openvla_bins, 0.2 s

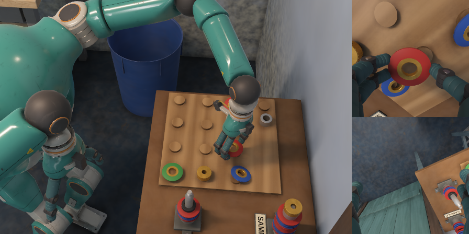R -204 136 888, -1 61 79, 47 -70 54, 126, tips 0 -75 146, 12 74 147, -12 74 147. L 159 82 1232, -2 62 78, 75 -51 42, 50, tips 0 34 145, 12 -33 147, -12 -33 147. Base. Camera 1089, 1 -61 -79

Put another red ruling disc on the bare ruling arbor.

128 128 128 128 128 128 255 128 128 128 128 128 128 128 128 128 113 130 94 128 128 128 71 128 128 128 128 128 128 128 128 128 128 128 128
